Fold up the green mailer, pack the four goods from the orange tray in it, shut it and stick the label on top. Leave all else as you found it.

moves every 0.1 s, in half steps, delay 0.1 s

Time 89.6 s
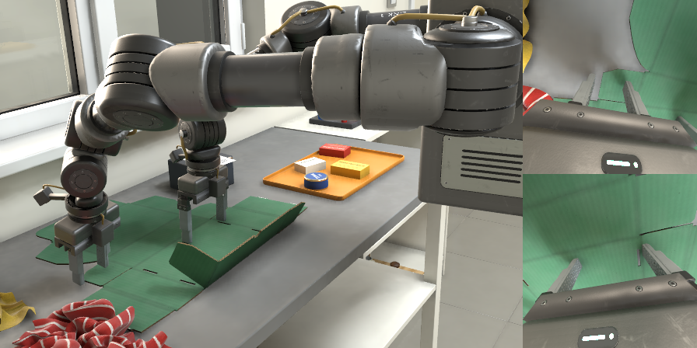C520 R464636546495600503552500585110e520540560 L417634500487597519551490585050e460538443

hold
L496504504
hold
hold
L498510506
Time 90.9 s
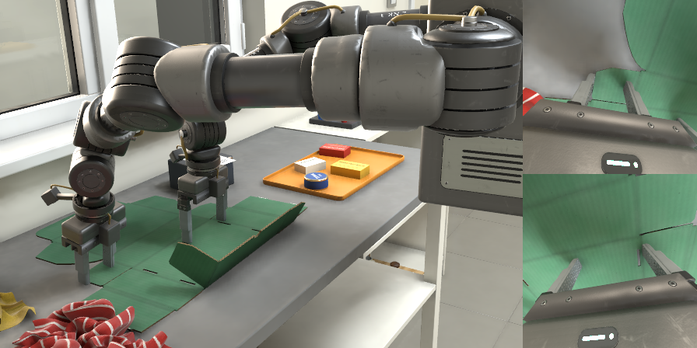C520 R464636546495600503552500585110e520540560 L419636502486597518551492585052e462539447

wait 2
L502498512
L503488514
L505478518
L507474520
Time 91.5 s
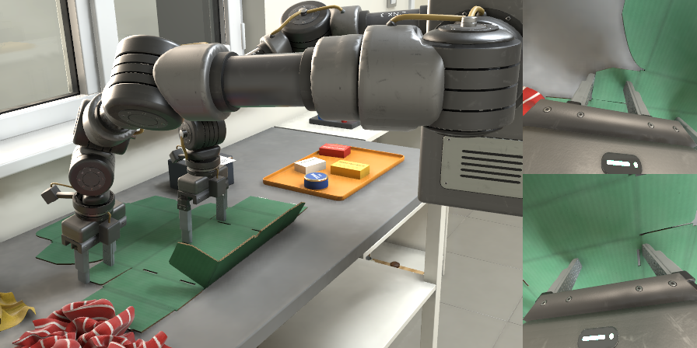C520 R464636546495600503552500585110e520540560 L419634503486597518552492585053e462538446

L509468526
L513464533
L518462541
L522464547506502496500
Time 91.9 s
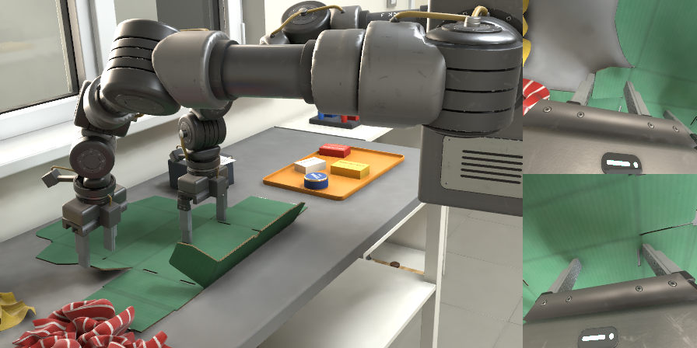C520 R464636546495600503552500585110e520540560 L420627504486597517551492585053e462533447

L526470553512502490500
L528476557521502487500
L528486555529500481500
L524496551535500477500
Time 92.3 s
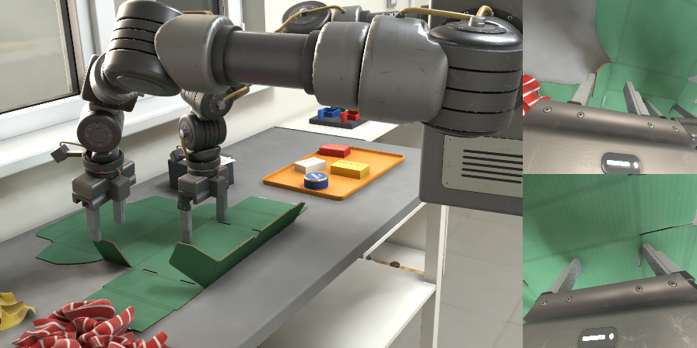C520 R464636546495600503552500585110e520540560 L425617512489597523551486585051e462528447

L520508545537500475500
L518518541535500477500
L518534541527500483500
L517552539519500487500
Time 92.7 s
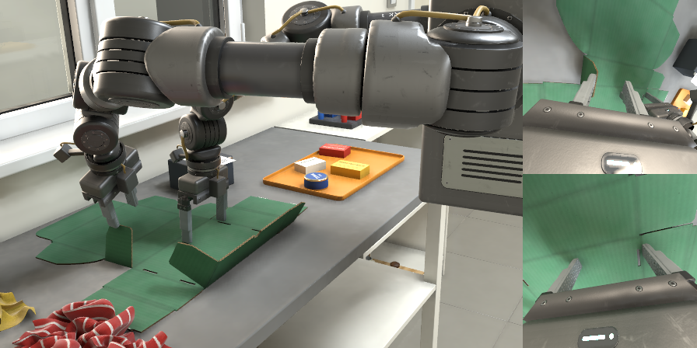C520 R464636546494600503552500585110e520540560 L430615522502589545547459578049e459533440

L516552541
R504534498 L515552533
L511548526502500500500
L505542518
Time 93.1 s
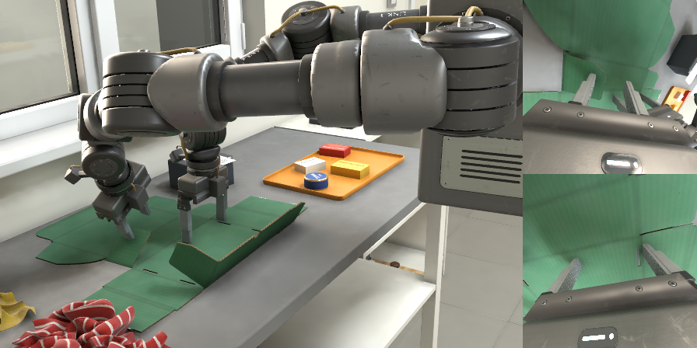C520 R464636546495600503552500585110e520540560 L435624529507585552545451574050e460542442

R504534500 L502528512
hold
hold
L488488492494500502500
